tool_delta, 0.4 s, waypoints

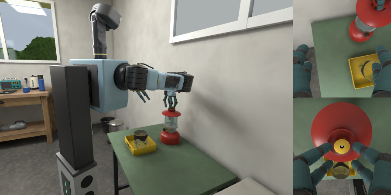R 179 313 1061, 0 100 0, 40 0 -92, 34, tips 18 -25 131, 19 25 131, -19 25 131, -19 -25 131. L -12 270 1144, 53 84 12, 23 0 -97, 112, tips 18 66 131, 19 -66 131, -19 -67 131, -19 66 131. Base. Camera 600, 0 23 97, 100 -2 0

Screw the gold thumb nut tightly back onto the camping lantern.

R511517500500500370500t500500500i500500500m500500500r500500500 Lt500500500i500500500m500500500r500500500 B500500500
